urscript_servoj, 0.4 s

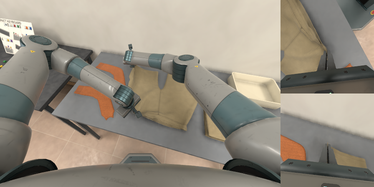R joints 74 -2 -98 52 -140 59 -102, 863 48 864, 66 -5 -75, -8 -100 0, 3. L joints 86 20 -119 130 54 -71 -12, 430 46 850, 19 -8 -98, -73 65 -20, 4. Torso joints 760. Base. Head 0 54. Camera 130 1 1475, 58 0 -82, 0 -100 0
servoj([1.2973, -0.0401, -1.7164, 0.8990, -2.4509, 1.0237, -1.7732]) # right
rq_move(249) # right
servoj([1.5047, 0.3573, -2.0730, 2.2730, 0.9391, -1.2371, -0.2119]) # left
rq_move(247) # left
set_torso([0.760])
set_base([0.000, 0.000, 0.0000])
set_head([-0.0009, 0.9509])

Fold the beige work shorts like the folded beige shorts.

servoj([1.3756, 0.0466, -1.6955, 1.0663, -2.4024, 1.1152, -1.7713]) # right
rq_move(245) # right
servoj([1.5846, 0.3413, -2.0691, 2.3103, 0.9951, -1.1905, -0.3889]) # left
rq_move(242) # left
set_base([0.000, 0.000, -0.0001])
set_head([0.0006, 0.9480])
